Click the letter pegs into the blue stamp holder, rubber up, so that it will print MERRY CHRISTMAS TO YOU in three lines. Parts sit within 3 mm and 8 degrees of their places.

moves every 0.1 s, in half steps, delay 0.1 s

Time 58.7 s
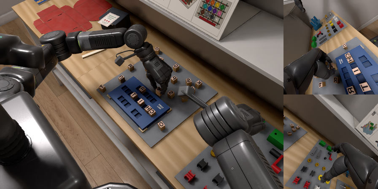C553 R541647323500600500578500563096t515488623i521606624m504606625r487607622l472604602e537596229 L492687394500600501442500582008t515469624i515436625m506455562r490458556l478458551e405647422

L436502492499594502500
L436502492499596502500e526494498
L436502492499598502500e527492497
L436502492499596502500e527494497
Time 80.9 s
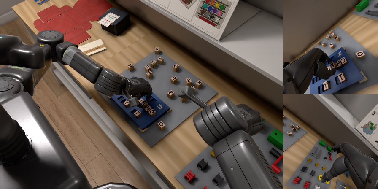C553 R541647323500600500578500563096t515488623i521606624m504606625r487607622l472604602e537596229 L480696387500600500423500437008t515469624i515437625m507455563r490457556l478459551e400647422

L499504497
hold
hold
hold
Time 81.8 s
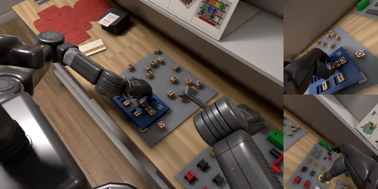C553 R541647323500600500578500563096t515488623i521606624m504606625r487607622l472604602e537596229 L480697386501600500423500436006t515467624i517437625m507455564r490457557l479459552e400648422

L497510501
L497516501m500500499l500500499
L497518501e497500501
L496518500
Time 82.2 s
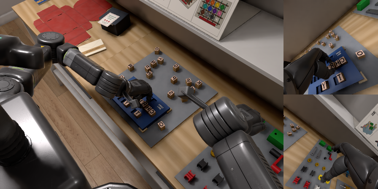C553 R541647323500600500578500563096t515488623i521606624m504606625r487607622l472604602e537596229 L480698386501600500423501436006t514467623i516437625m507455563r490457556l478458551e400648422

L497516501
hold
L497512501
hold
hold
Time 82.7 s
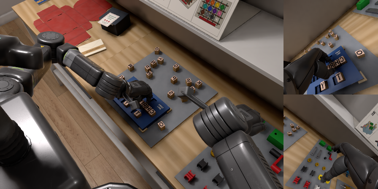C553 R541647323500600500578500563096t515488623i521606624m504606625r487607622l472604602e537596229 L480699386501600500423501436006t514467624i516437625m507455563r490457556l478458551e400648422

L497506501t503481494i503520493
L498500499t501500500i500501500
L500500500t500501500i500499500
Lt499501500i499499500
Lt500501500i500498500
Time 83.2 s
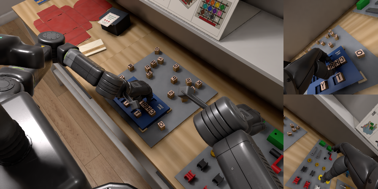C553 R541647323500600500578500563096t515488623i521606624m504606625r487607622l472604602e537596229 L480699386500600500423500436009t514470624i516435625m507455563r490457556l478458551e400648422

L498496499t500502500i500498500
L498478499t500502499i500497499
L502462501
L510462508500492500500t501502500i500499500m500501503r500501502l501501502
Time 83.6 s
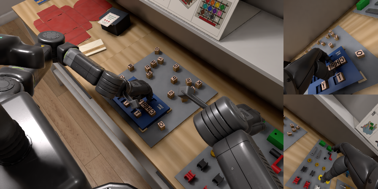C553 R541647323500600500578500563096t515488623i521606624m504606625r487607622l472604602e537596229 L480695386501600500423500436013t514472623i516432625m507455563r490457556l478458551e400647422

L522474514500482500500i499501501m500501507r500501504l501502503
L543482526500470500500m500502507r500503505l501502506
L560486536500460500500i499501500m500500506r500501506l500501504
L579488546500446500500m500500502r500500504e590502479
